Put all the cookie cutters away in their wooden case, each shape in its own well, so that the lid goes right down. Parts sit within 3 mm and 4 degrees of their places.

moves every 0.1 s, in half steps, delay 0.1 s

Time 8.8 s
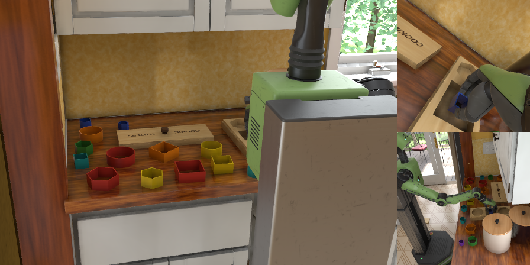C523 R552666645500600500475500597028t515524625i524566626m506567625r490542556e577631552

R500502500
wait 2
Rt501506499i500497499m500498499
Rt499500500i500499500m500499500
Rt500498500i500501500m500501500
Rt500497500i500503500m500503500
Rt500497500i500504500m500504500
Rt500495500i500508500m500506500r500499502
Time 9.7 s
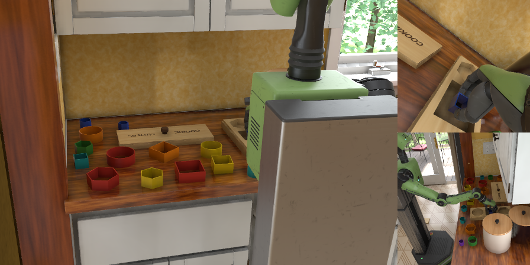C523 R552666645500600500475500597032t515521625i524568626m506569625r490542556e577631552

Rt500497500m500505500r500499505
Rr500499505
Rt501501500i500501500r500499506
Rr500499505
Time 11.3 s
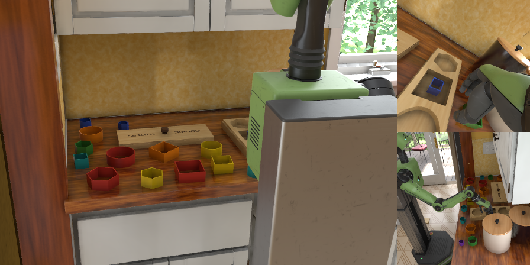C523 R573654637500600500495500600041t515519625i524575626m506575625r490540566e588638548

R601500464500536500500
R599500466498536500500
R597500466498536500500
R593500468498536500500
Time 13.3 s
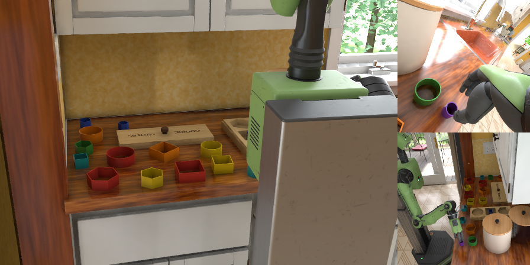C523 R638654609500600500583500555041t515519625i524575626m506575625r490540566e633641531

R500516498500498500500t500497500i500503500m500503500
R498532498
R498544498500496500500
R498544500500494500500
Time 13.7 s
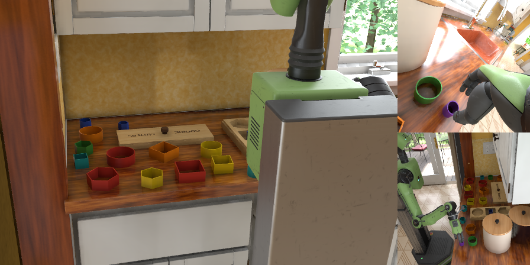C523 R638658609500600500583500556045t515517625i524577626m506577625r490540566e632642530

R500542498
R500534500502496500500
R500524500
R500516500500498500500
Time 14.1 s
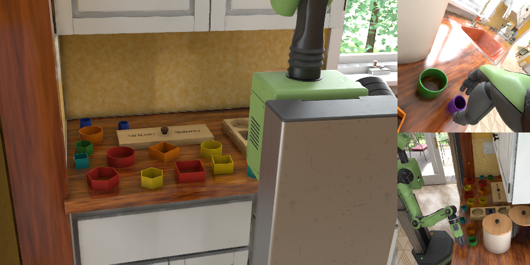C523 R638666609500600500581500558047t515516625i524578626m506578625r490540566e632645526

hold
hold
hold
Rt500506500i500495500m500496500
Ri500494500m500495500
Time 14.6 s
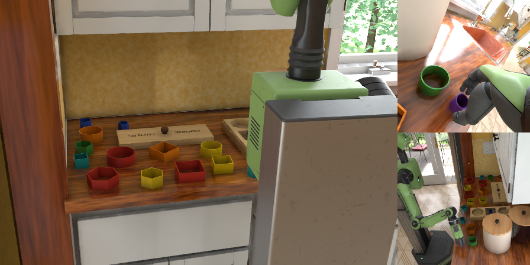C523 R638668609500600500581500559047t515516625i524578626m506578625r490540566e632646525

Rt500506500i500494500m500495500
Rt500505500i500493500m500495500
Rt500505500i500494500m500495500
Rt500505500i500493500m500495500
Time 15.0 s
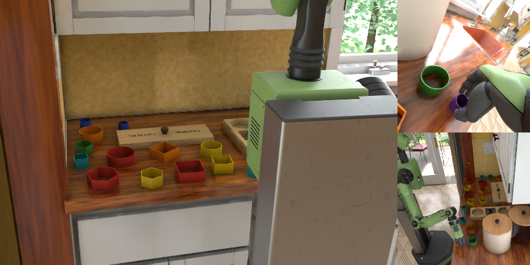C523 R638668609500600500581500559033t515523625i524570626m506572625r490540566e632646525

Rt500500499i500498500m500495500
Rm500495500
Rt500502499i499497499m500499500
Rt500508499i499494499m500499499
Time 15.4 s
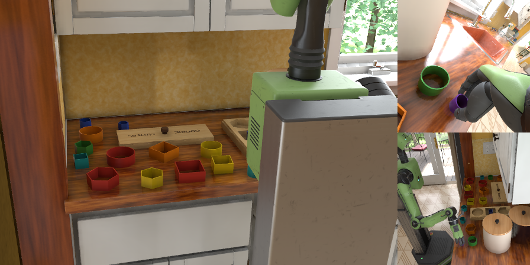C523 R638668609500600500581500559029t515523624i524567626m506566626r490540566e632646525

Rt501513498i499493498m500498498r500500497
Rt501515497i499492498m500495498
R498498500r500500497
R498488500r500500497
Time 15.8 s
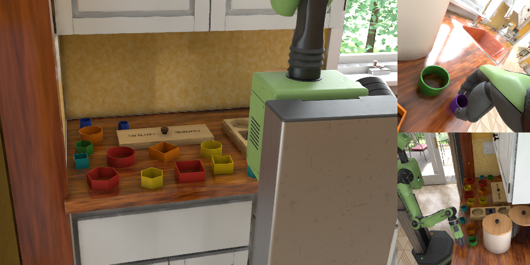C523 R638668609500600500581500559026t515525624i524566626m506566625r490540563e632646525

R500476500500502500500t502513497
R500462500500504500500r500500497
R498454500500504500500
R486452501500498500500r500501497
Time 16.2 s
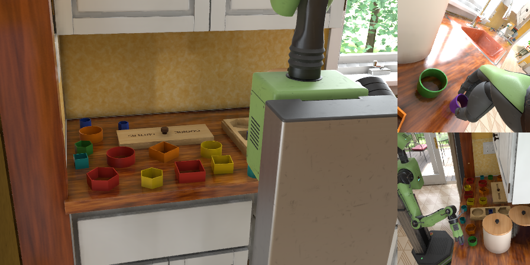C523 R638664609500600500581500558026t514525624i524566626m506566625r490540560e632644527

R470458503500488500500
R448472505500476500500
R432484507500468500500r500501498
R424492508500464500500
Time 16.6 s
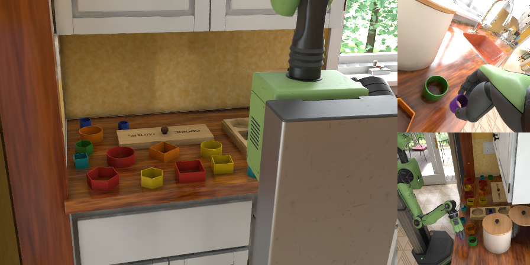C523 R633655609500600500577500564026t515525624i524566626m506566625r490541557e630643531

R422496508500462500500
R421500510500462500500
R419502510500462500500
R419500510500462500500
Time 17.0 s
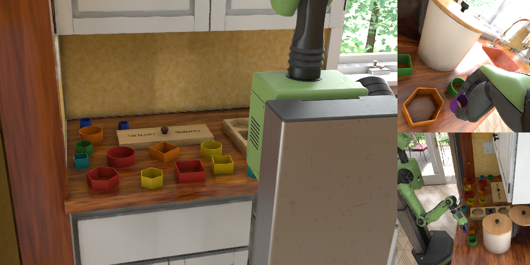C523 R617654611500600500557500582026t515525624i524566626m506566625r490542556e621647532

R416500509500462500500
R414500509500462500500
R410500509500462500500
R410500509500462500500
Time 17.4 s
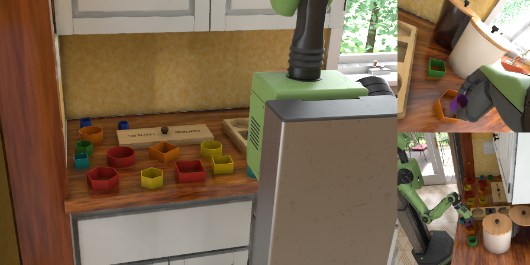C523 R601655613500600500533500594026t515525624i524566626m506566625r490542556e610650533

R408500509500462500500
R406500510500462500500
R403498510500462502500
R401500510500462502500
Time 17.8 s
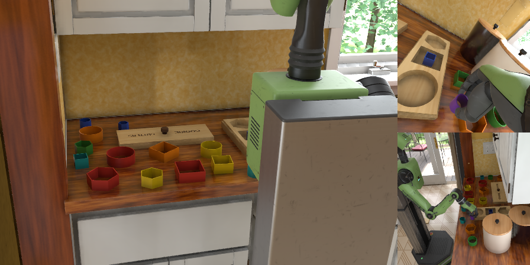C523 R583654615500600500506500600026t515525624i524566626m506566625r490542556e597650535

R401500510500464500500
R416500509500470500500
R438500506500478500500
R466500503500488500500
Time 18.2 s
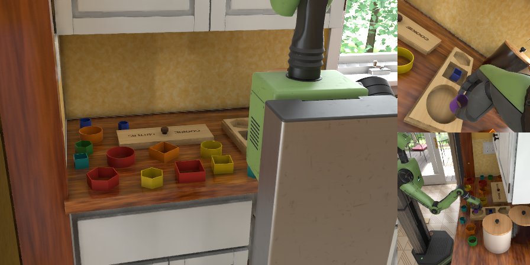C523 R564654618500600500481500598026t515525624i524566626m506566625r490542556e583648537

hold
hold
hold
R500508500502504504500
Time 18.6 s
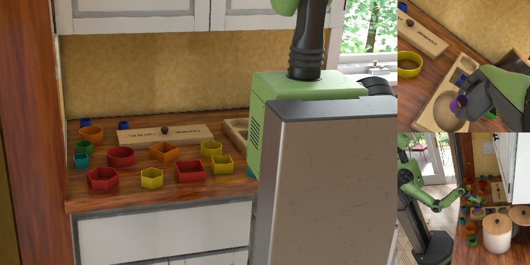C523 R560654618500600500476500597026t515525624i524566626m506566625r490542556e580647537

R500518500503508506500
R502532500
R502540500
R500542500
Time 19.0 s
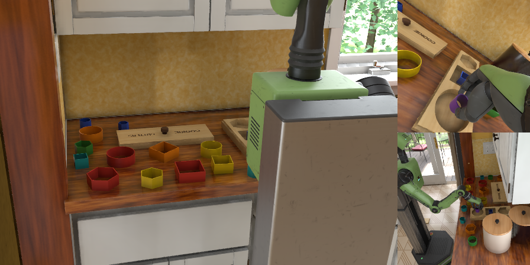C523 R560659618498600501479499598026t515525624i524566626m506566625r490542556e581649535

R500536500
R500524500
R500516500
hold
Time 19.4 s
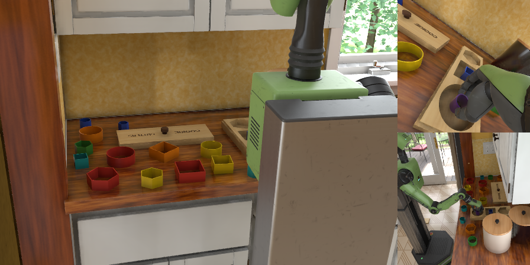C523 R559665618498600501479499598026t515525624i524566626m506566625r490542556e582652532

R500502500
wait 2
Rt501507499i499496499m500498499
Rt500501500i500499500m500499500
Rt500499500i500502500m500502500
Rt500497500i500503500m500503500
Rt500496500i500504500m500504500
Rt500495500i500508500m500505500r500499503
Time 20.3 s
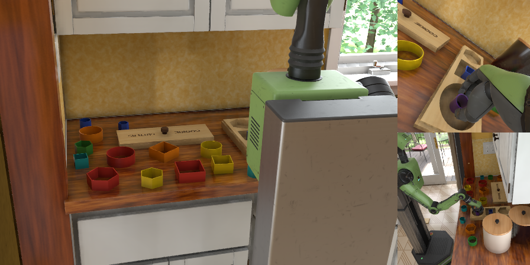C523 R560666618498600501479499598030t514523625i524568626m506568625r490542556e582652532

Rt500498500i500506499m500504500r500499505
Ri500503499m500503500r500499505
Rt501500500r500499506
Rt501500500r500499505
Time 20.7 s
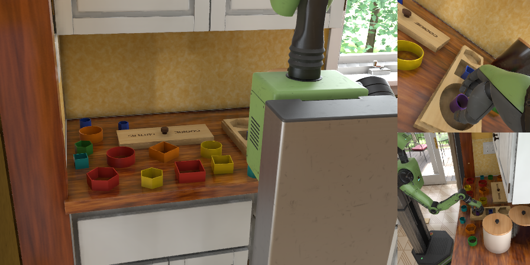C523 R560666618498600501479499598040t514519625i524575625m506573625r490541560e582652532

R500494500i500499500
R500484500r500500502
R500472500
R500464500
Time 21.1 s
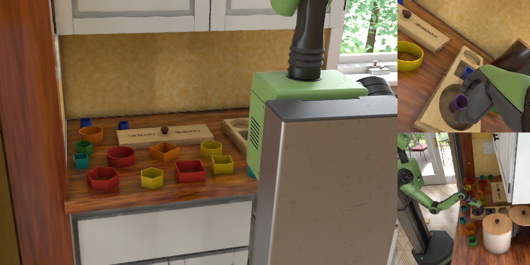C523 R560665618498600501479499598040t515519625i524574625m506574625r490540565e582652532

R508460501500504500500
R524462504500510500500
R549470509500516498500
R572480513500524498500
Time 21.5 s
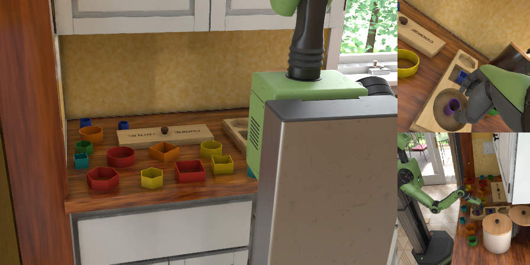C523 R562657618498600501482499598040t515519625i524574625m506574625r490540566e582649535

R584490516498528498500
R588496515498530498500
R578498514498528498500
R561500510500522498500
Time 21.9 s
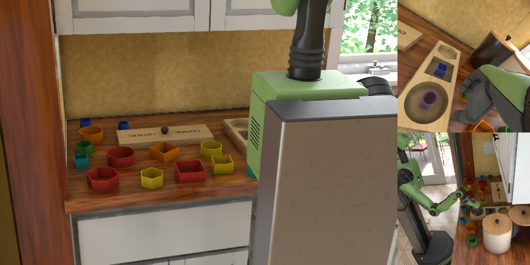C523 R577654621499600500501500600040t515519625i524574625m506574625r490540566e592648538

R541500506500514498500
hold
hold
R500500500
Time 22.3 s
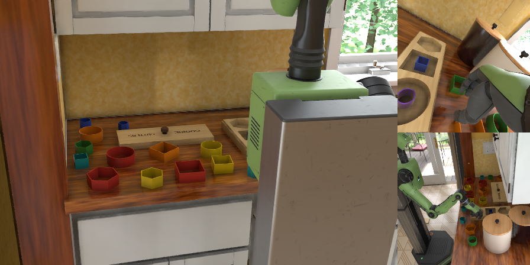C523 R586654623500600500512500599040t515519625i524574625m506574625r490540566e598647539

hold
B501500502
B502500509
B505500519
R496500502 B508500531
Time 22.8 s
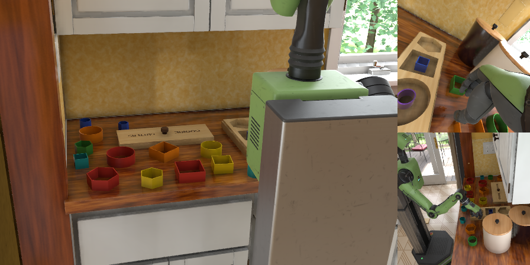C523 R585654623500600500511500599040t515519625i524574625m506574625r490540566e598647540

B511500541
R496500502500500500500 B513501550
R498500500 B516501558
R498500500 B518501565
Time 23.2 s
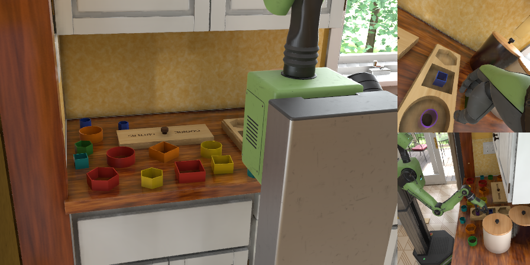C523 R566654630500600500500500600040t515519625i524574625m506574625r490540566e588647548

B520501572
B521501578
B522502582
R498500498 B522502584
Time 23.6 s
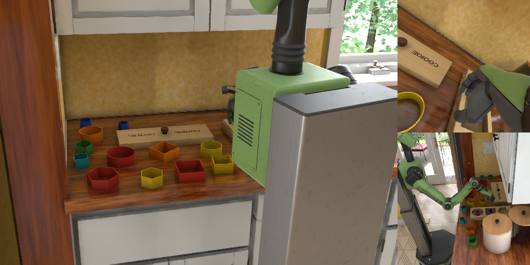C523 R529654636500600500480500598040t515519625i524574625m506574625r490540566e567647560

B523502585
B523502584
B523502584
B522502581
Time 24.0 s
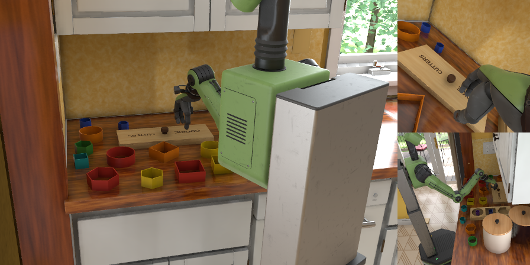C523 R485654633500600500457500590040t515519625i524574625m506574625r490540566e539647569

B521502577
B519502571
B518501565
B516501557
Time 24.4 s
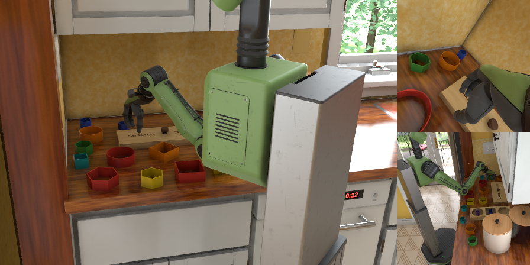C523 R445655622500600500438500579040t515519625i524574625m506574625r490540566e512647571

B513501549
B510501541
R502498500 B508501531
B506501520
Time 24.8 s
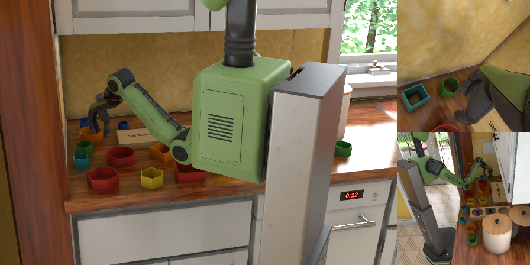C523 R420655609500600500427500569040t515519625i524574625m506574625r490540566e495647569

B503501509
R502500502
hold
hold
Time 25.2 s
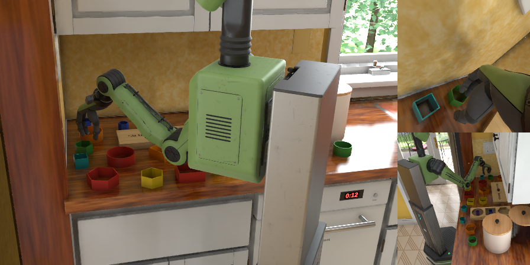C523 R415655606500600500425500566040t515519625i524574625m506574625r490540566e490647569

hold
hold
R506500518500506500500t500496500i500505500m500505500 B500500500
R512500541500514500500
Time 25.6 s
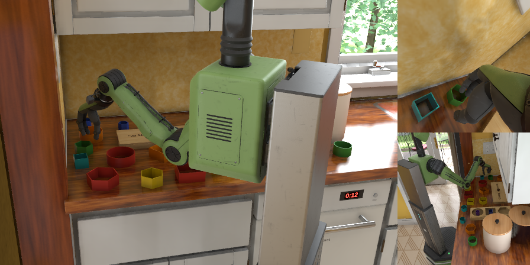C523 R415654606500600500425500566040t515519625i524574625m506574625r490540566e491647569

R521500568500524500500t500496500
R527500586500532500500
R530498597500534500500
R530498599500532500500
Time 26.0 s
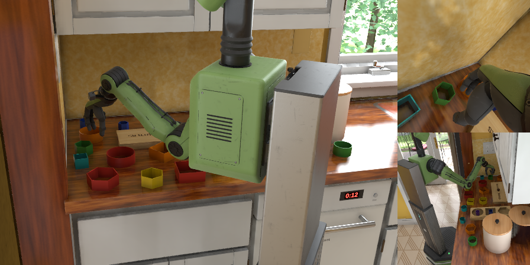C523 R419655618500600500436500577049t515515625i524578625m506579625r490540566e493644575

R530498597500530500500
R530500597500530500500
R530500599502528500500
R532500599502526500500
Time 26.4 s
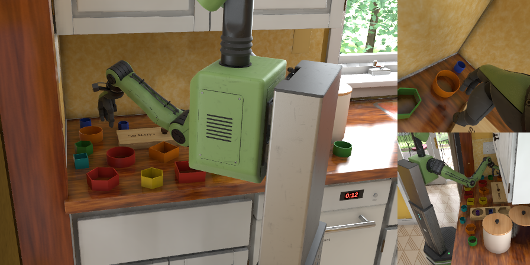C523 R425655638500600499455501589049t515515625i524578625m506579625r490540566e495637585

R532498597502522500500
R532498593502520500500
R526498578502514500500
R520500556502510500500
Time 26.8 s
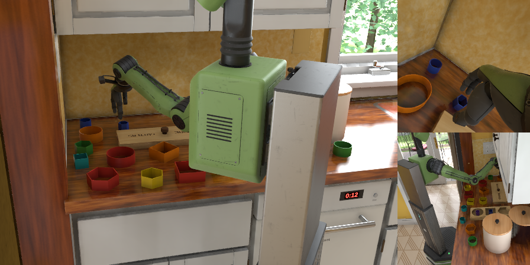C523 R431655658500600500470501595049t515515625i524578625m506579625r490540566e495629593

R511500529
hold
hold
R500500498500500500500
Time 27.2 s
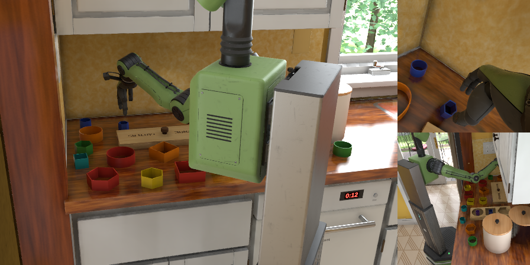C523 R433654666500600500474500597049t515515625i524578625m506579625r490540566e495625596

hold
hold
R496516498500498500500
R494530497
R494544497500496500500
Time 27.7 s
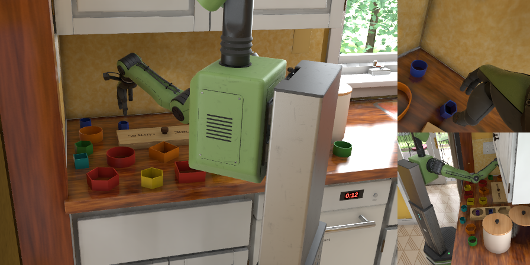C523 R433655666500600500474500596049t515515625i524578625m506579625r490540566e495625596

R494544499
R496540498
R498532498500498500500
R500524500
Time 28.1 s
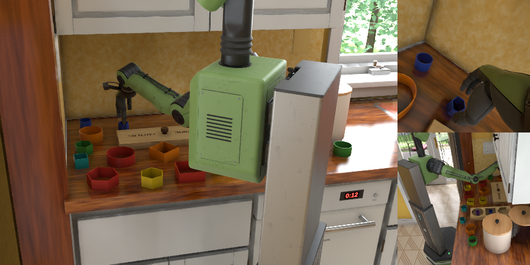C523 R432664665500600500472500596049t515515625i524578625m506579625r490540566e495627594

R500516500
R500508500
hold
hold
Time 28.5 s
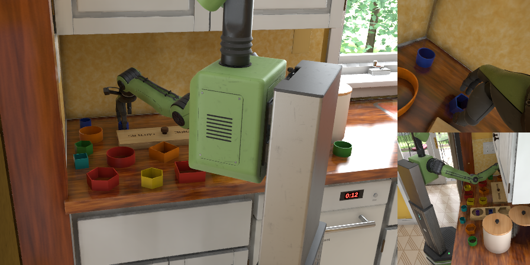C523 R432668665500600500471500596049t515515625i524578625m506579625r490540566e495628594

hold
Rt500506500i500495500m500495500
hold
Rt500506500i500495500m500495500
Rt500505500i500495500m500495500
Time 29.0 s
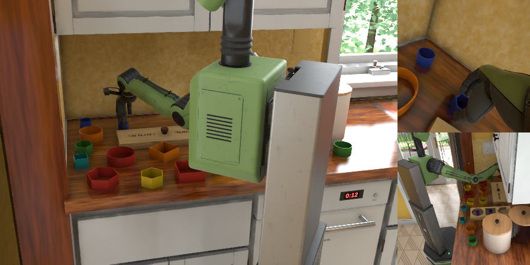C523 R432668665500600500471500596040t515520625i524574625m506575625r490540566e495628594

Rt500504500m500495500
Rt500504500i500495500m500495500
Rt500500499i500495500m500495500
Rt500502500i499500500m500499500
